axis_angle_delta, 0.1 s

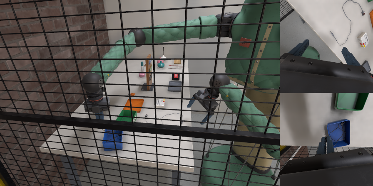R 933 -177 114, 0 0 -100, -91 41 0, 5. L 464 -29 74, 30 -31 -90, -5 -95 31, 110. Camera 1039 544 621, -37 -81 -47, -89 44 -7

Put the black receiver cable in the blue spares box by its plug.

right position: -2.3 2.1 -3.2; rotation: 0.01 0.01 -1.00 7.0; gripper: 0.0
left rotation: -0.22 -0.27 0.94 0.1
